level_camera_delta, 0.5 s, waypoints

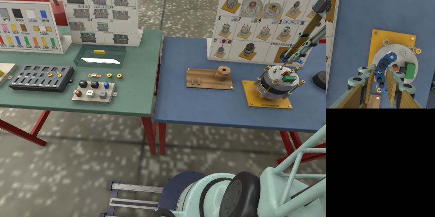R 563 413 533, 0 100 0, -7 0 -100, 23. Base. Camera 1443, 0 85 53, 100 0 0

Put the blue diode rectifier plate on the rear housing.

R500513500500500500490
